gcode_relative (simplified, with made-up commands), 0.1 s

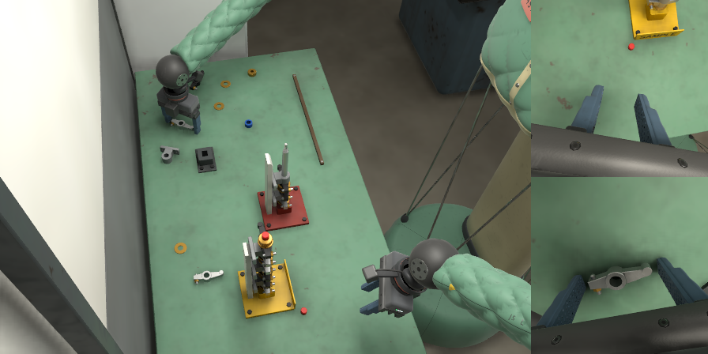R 886 -341 774, 0 0 -100, -79 62 0, 90. L 565 349 940, 39 -15 -91, -35 -94 0, 40. Base. Camera 856 728 1981, -12 -56 -82, -98 20 0

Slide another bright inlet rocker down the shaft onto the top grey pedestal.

T1 G91 G1 X-0.1 Y0.0 Z-0.4 A0.0 B0.0 C0.0 S65.7
